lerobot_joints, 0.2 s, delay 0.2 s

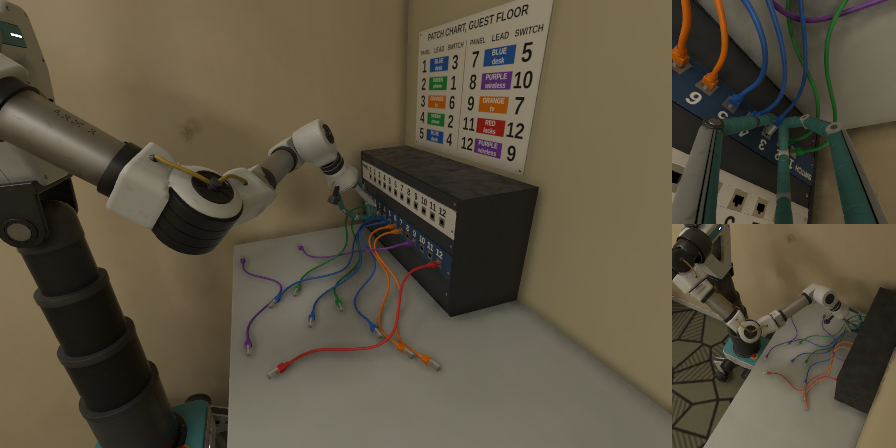R joints 47 8 -68 83 22 -68 -45, 697 117 911, 52 23 -82, -38 92 2, 6, tips 0 -20 198, 4 2 199, -3 1 200. Torso joints 481. Base. Camera 395 -685 1262, 22 89 -40, 96 -27 -6
{"j1.pos": 47.0, "j2.pos": 8.4, "j3.pos": -68.3, "j4.pos": 82.5, "j5.pos": 22.5, "j6.pos": -68.4, "j7.pos": -45.2, "grip.pos": 3, "thumb_x.pos": 0.0, "thumb_y.pos": -19.8, "thumb_z.pos": 198.2, "index_x.pos": 4.4, "index_y.pos": 1.8, "index_z.pos": 199.3, "middle_x.pos": -3.4, "middle_y.pos": 1.2, "middle_z.pos": 199.6, "t1.pos": 481.3, "forward.pos": 0.0, "left.pos": 0.0, "turn_left.pos": 0.0}

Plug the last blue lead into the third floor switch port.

{"j1.pos": 52.0, "j2.pos": 2.6, "j3.pos": -65.3, "j4.pos": 73.8, "j5.pos": 32.3, "j6.pos": -76.7, "j7.pos": -45.2, "grip.pos": 8, "thumb_x.pos": 0.0, "thumb_y.pos": -10.2, "thumb_z.pos": 195.8, "index_x.pos": -12.4, "index_y.pos": -7.1, "index_z.pos": 191.8, "middle_x.pos": 13.8, "middle_y.pos": -8.1, "middle_z.pos": 191.6, "t1.pos": 481.3, "forward.pos": 0.0, "left.pos": 0.0, "turn_left.pos": 0.0}
